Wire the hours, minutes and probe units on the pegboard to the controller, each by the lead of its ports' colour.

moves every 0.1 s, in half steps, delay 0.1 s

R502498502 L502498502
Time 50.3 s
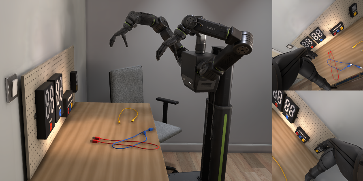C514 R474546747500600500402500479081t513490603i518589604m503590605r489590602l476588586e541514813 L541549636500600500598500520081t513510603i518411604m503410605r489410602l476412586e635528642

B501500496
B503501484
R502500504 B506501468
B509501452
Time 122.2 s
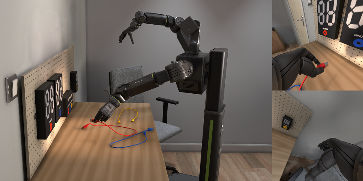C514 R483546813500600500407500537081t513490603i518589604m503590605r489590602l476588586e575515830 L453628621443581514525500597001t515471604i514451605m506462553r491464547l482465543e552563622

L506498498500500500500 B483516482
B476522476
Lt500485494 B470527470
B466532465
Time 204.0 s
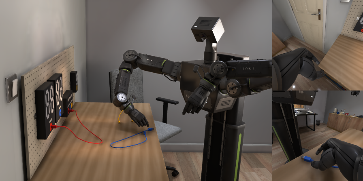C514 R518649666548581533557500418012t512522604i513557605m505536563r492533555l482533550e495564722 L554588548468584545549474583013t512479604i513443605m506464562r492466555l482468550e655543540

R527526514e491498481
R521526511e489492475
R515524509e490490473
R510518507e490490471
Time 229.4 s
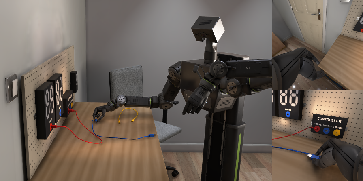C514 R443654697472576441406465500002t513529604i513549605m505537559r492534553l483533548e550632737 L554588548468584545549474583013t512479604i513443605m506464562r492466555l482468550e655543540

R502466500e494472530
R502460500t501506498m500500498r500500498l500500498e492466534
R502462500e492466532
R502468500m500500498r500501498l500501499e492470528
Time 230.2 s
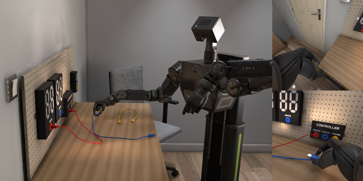C514 R443645697472576441406465500002t514529604i513549605m506537555r492535549l482534545e548623746 L554588548468584545549474583013t512479604i513443605m506464562r492466555l482468550e655543540

hold
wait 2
R504490502e500490508
R506482502e499482514
R508468500e499472522
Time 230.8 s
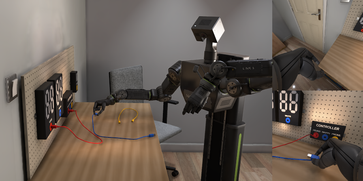C514 R444644697472576441406465500002t514529604i513549605m506537555r492535549l482534545e548622747 L554588548468584545549474583013t512479604i513443605m506464562r492466555l482468550e655543539

R510460501
R512450501
R512448501
R512450501
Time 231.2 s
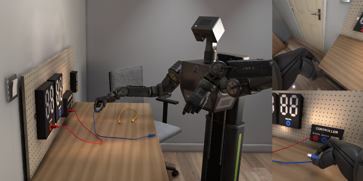C514 R445638697472576441406465500002t514529604i513549605m506537555r492535549l482534545e549618750 L554588548468584545549474583013t512479604i513443605m506464562r492466555l482468550e655543540

R512454501
R510464501
R508474500
hold
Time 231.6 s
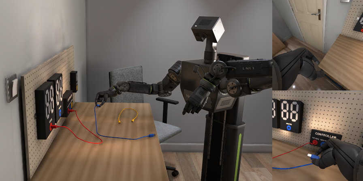C514 R446631697472576441406465500002t514529604i513549605m506537555r492535549l482534545e549616752 L554588548468584545549474583013t512479604i513443605m506464562r492466555l482468550e655543540

R502492500
hold
hold
hold
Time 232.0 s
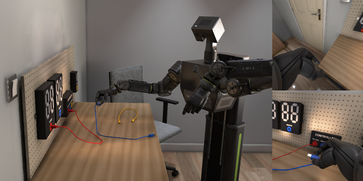C514 R447628697472576441406465500002t514529604i513549605m506537555r492535549l482534545e549616752 L554588548468584545549474583013t512479604i513443605m506464562r492466555l482468550e655543540

B500500501
B498497509
B493493523
B489488540
B485484554
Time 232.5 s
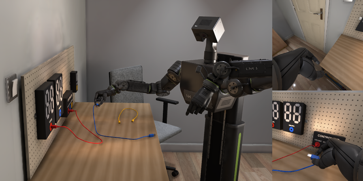C514 R445629692474576440406465496002t514529604i513549605m506537555r492535549l482534545e547616752 L559589547467584544545474585013t512479604i513443605m506464562r492466555l482468550e659543543

B483480564
Rt502506498r500501499l500501499 B481478570
B481477572
B482479568
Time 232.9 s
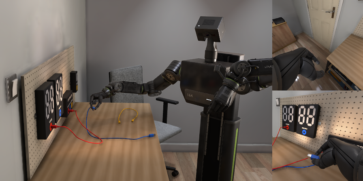C514 R442628673486576436409465479002t514529604i513549605m506537555r492535549l482534544e531616750 L581588552459584536528474592013t512479604i513443605m506464562r492466555l482468550e679543564

B484481560
B487485549
B490490535
B495495518
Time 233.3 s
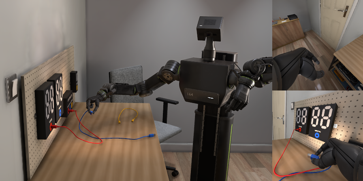C514 R442628655497576435413465464002t515529604i513549605m506537555r492535548l482535544e516616745 L599588559453584529513474596013t512479604i513443605m506464562r492466555l482468550e694543588

hold
hold
Rt499506499
hold
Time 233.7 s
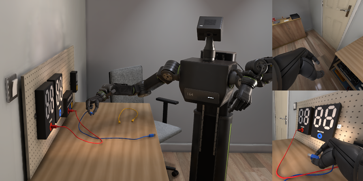C514 R443628653498576435414465462002t515529604i513549605m506537555r492535548l482535544e514616744 L601588559453584528511474596013t512479604i513443605m506464562r492466555l482468550e697543593

hold
hold
hold
R502490500502506494500
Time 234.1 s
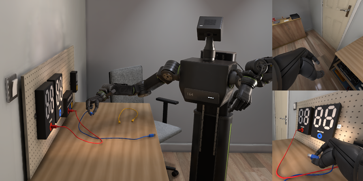C514 R443628653498576435414465463002t514529604i513549605m506537555r492535548l482535544e514616744 L601588559453584528511474596013t512479604i513443605m506464562r492466555l482468550e697543593

R502482502507512488500
R502474506509520481500
R501474510512526475500
R501476516512532471500
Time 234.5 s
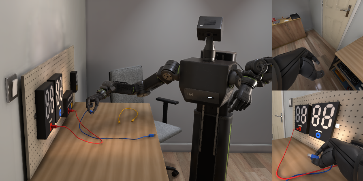C514 R443626653499578437410471467002t514529604i513549605m506537555r492535548l482535544e513615744 L601588559453584528511474596013t512479604i513443605m506464562r492466555l482468550e697543593

R501480520510534471500t500508497i501492497m500500499
R501484522508534468500t500509497i501491497e476468503
R499488522508532468500t501511496i502489496r499501499l500500499e474462504
R499490522506532468500t500506498i501494498m500500499e473456508
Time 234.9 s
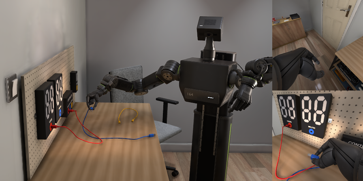C514 R443623657502582442401493486002t514529604i513549605m506537554r492536548l482535544e509613743 L601588559453584528511474596013t512479604i513443605m506464562r492466555l482468550e697543593

R499494524504532468500e475454509
R498496526502532468500e479454511
R498498526500532468500m500500501r500500501l501500501e479450509
R498500528500532468500e483456509
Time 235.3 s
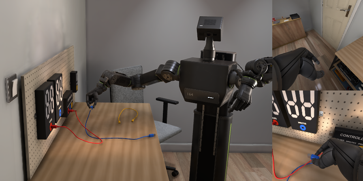C514 R442622660506582443401510503002t514529604i513549605m506537553r491536547l482535543e505605745 L601588559453584528511474596013t512479604i513443605m506464562r492466555l482468550e697543593

R498500528498532468500e487458509
R498502528496532468500e490462507
R498502528494532468500e494468508
R498504530492532467500e497470510
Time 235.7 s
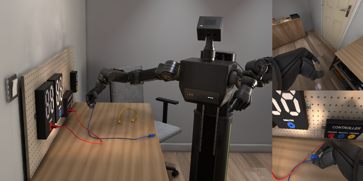C514 R442622665511579440408531524002t514529604i513549605m506537554r491536548l482535544e503598746 L601588559453584528511474596013t512479604i513443605m506464562r492466555l482468550e697543593

R498504530490532469500e499472510
R496506532488534471500e503478510
R496508532488534471500e505476512
R496508532486534471500e507480512
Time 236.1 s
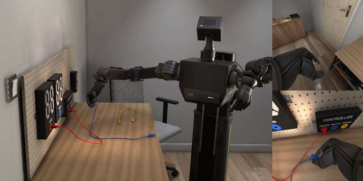C514 R441623670513573433422549539002t514529604i513549605m506537554r491536548l482535544e503593748 L601588559453584528511474596013t512479604i513443605m506464562r492466555l482468550e697543593

R496508532486532473500e507480512
R496508532484532473500e509484513
R496508532482532475500e513484515
R494510532480534475500e513482515
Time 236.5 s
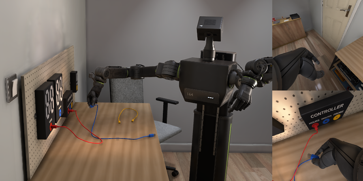C514 R440625675511564424440565547002t514529604i513549605m506537554r491536548l482535544e504589750 L601588559453584528511474596013t512479604i513443605m506464562r492466555l482468550e697543593

R494512532479534477500e517484517
R494512532477534479500
R494512532477532481500
R492512534475532480500
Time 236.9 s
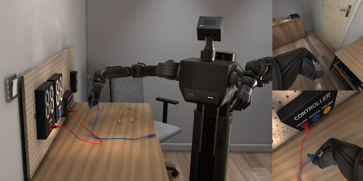C514 R438627680502553415461579548002t514529604i513549605m506537554r491536548l482535544e506587752 L601588559453584528511474596013t512479604i513443605m506464562r492466555l482468550e697543593

R492512532475532480500
R490514531475534482500
R490514529473534484500
R490516531473534486500
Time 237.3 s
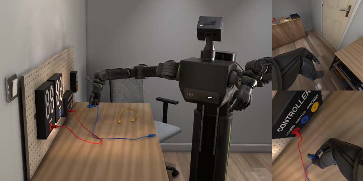C514 R436629685490540409479589541002t514529604i513549605m506537554r491536548l482535544e510590755 L601588560453584528511474596013t512479604i513443605m506464562r492466555l482468550e697543593

R488514529471534488500
R486516531471534488500
R482516529471534490500e526536504
R480516529470534492500
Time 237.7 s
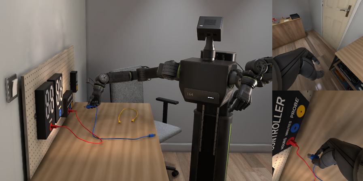C514 R433631690474525407494596527002t514529604i513549605m506537554r491536548l482535544e514594756 L601588560453584528511474596013t512479604i513443605m506464562r492466555l482468550e697543593

R476518527470534492500
R472518526468534494500
R466518526470532496500i501493497
R458516524474528498500t500508498i501491497m500500499r500500499
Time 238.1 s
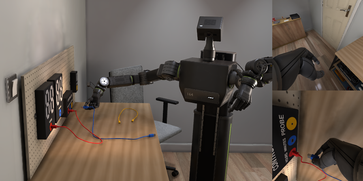C514 R429633695458512410501599512002t514529604i513549605m506537554r491536548l482535544e518600756 L601588560453584528511474596013t512479604i513443605m506464562r492466555l482468550e697543593

R453514519482522499500t501510497i502490496l500500499
R451512513490512499500t501512496i502488496
R455508509t501513495i502487495r500500499
R466504506t501514495i503485495
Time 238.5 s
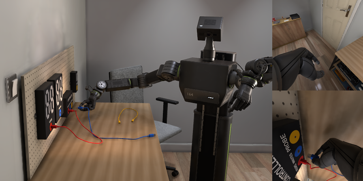C514 R419636698446501416503600499001t514529604i513549605m506537553r491536548l482535543e516604753 L601588560453584528511474596013t512479604i513443605m506464562r492466555l482468550e697543593

R478502503t500512496i502488495
Rt500506498i501492497
R496498500t500505499i499494498
hold
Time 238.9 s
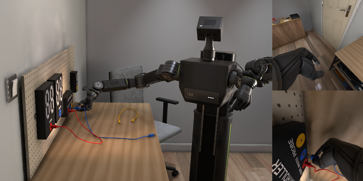C514 R415637699446501416503600499002t514529604i513549605m506537553r491536547l482535543e512604750 L601588560453584528511474596013t512479604i513443605m506464562r492466555l482468550e697543593

Rr500500501l500500501
Rm500500501
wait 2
R500498500500506502500
R496496500502510504500
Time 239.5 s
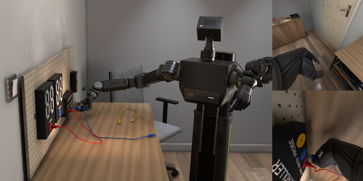C514 R415637699445501416503600499002t514529604i513549605m506537554r491536548l482535544e512604750 L601588560453584528511474596013t512479604i513443605m506464562r492466555l482468550e697543593

R494496502502512506500
R494496502502510506500
R496498502502510504500
R498500500502508502500
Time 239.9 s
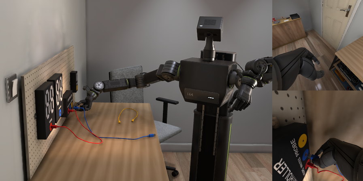C514 R413636699441500419500600499002t514529604i513549605m506537554r491536548l482535544e513604751 L601588560453584528511474596013t512479604i513443605m506464562r492466555l482468550e697543593

R498498500
R500498500
hold
hold
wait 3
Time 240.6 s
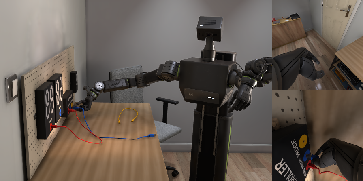C514 R413637699438500422500600500002t514529604i513549605m506537554r491536548l482535544e513603751 L601588560453584528511474596013t512479604i513443605m506464562r492466555l482468550e697543593

R500498502500502500500
hold
R500498502
R500498502500500498500
R498498502
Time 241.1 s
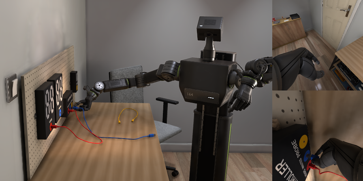C514 R412637699437500422500600500002t514529604i513549605m506537554r491536548l482535544e513603751 L601588560453584528511474596013t512479604i513443605m506464562r492466555l482468550e697543593

R498496502
R496498502
R496498500
R496498500
